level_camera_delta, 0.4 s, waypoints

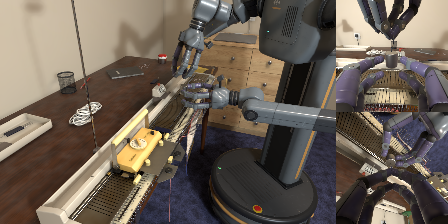R 55 327 907, -30 95 -12, 37 0 -93, 0, tips 22 -5 174, 22 4 174, -22 7 176, -22 -7 176. L 85 419 913, -94 8 34, 35 0 94, 39, tips 22 29 176, 22 -29 175, -22 -29 175, -22 29 175. Camera 1278, 1 48 88, 100 -1 0

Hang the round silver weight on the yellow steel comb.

R501499499500500500500t500510495i500485492m500481490r500519490 L495500502500499500504t500501500i500498500m500498500r500502500
